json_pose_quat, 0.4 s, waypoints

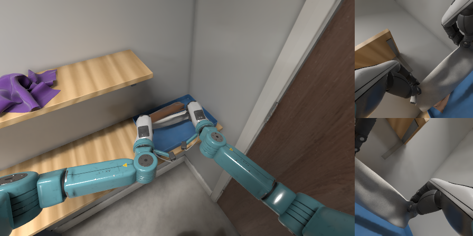R 601 -115 125, 73 7 -68, 68 8 73, 0, tips 14 41 125, 19 53 126, 3 50 125. L 551 64 125, 72 7 -69, -68 -7 -73, 0, tips 15 -39 125, 22 -51 126, 7 -49 127. Base. Camera 124 -9 613, 67 -8 -74, -12 -99 0
{"right": {"position": [0.601, -0.115, 0.125], "rotation": [0.267, 0.613, 0.683, 0.294], "gripper": 0.000, "thumb": [0.014, 0.041, 0.125], "index": [0.019, 0.053, 0.126], "middle": [0.003, 0.050, 0.125]}, "left": {"position": [0.551, 0.064, 0.125], "rotation": [0.293, -0.682, 0.615, -0.267], "gripper": 0.000, "thumb": [0.015, -0.039, 0.125], "index": [0.022, -0.051, 0.126], "middle": [0.007, -0.049, 0.127]}, "base": [0.000, 0.000, 0.000]}

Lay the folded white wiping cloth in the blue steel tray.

{"right": {"position": [0.681, -0.123, 0.108], "rotation": [0.200, 0.585, 0.745, 0.252], "thumb": [0.018, 0.071, 0.112], "index": [0.019, 0.033, 0.117], "middle": [0.005, 0.042, 0.121]}, "left": {"position": [0.597, 0.049, 0.109], "rotation": [0.253, -0.745, 0.585, -0.198], "thumb": [0.018, -0.068, 0.112], "index": [0.019, -0.032, 0.117], "middle": [0.005, -0.037, 0.120]}}
